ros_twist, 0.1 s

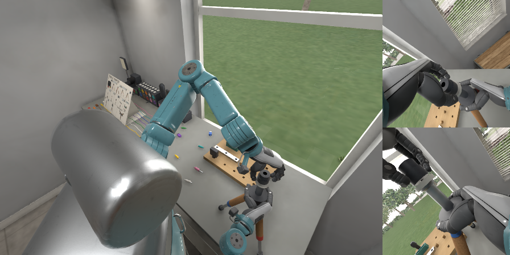R 421 229 233, 8 99 -9, 100 -9 -2, 34, tips 15 22 123, 23 74 124, 6 67 124. L 420 198 346, -1 0 -100, -100 -3 1, 48, tips 15 -16 124, 23 -79 126, 6 -78 126. Base. Camera 215 -142 863, -4 76 -65, 100 0 -6

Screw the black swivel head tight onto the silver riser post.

right_twist: {linear: {x: 0.000, y: 0.000, z: 0.000}, angular: {x: 0.00, y: 0.00, z: 0.00}}
right_gripper: {position: 0.019}
right_thumb: {thumb_x: 0.000, thumb_y: 0.000, thumb_z: 0.000}
right_index: {index_x: 0.000, index_y: 0.000, index_z: 0.000}
right_middle: {middle_x: 0.000, middle_y: 0.000, middle_z: 0.000}
left_twist: {linear: {x: 0.009, y: -0.006, z: -0.005}, angular: {x: -0.04, y: -0.03, z: 1.99}}
left_gripper: {position: 0.048}
left_thumb: {thumb_x: 0.000, thumb_y: 0.000, thumb_z: 0.000}
left_index: {index_x: 0.000, index_y: 0.000, index_z: 0.000}
left_middle: {middle_x: 0.000, middle_y: 0.000, middle_z: 0.000}
cmd_vel: {linear: {x: 0.000, y: 0.000}, angular: {z: 0.00}}
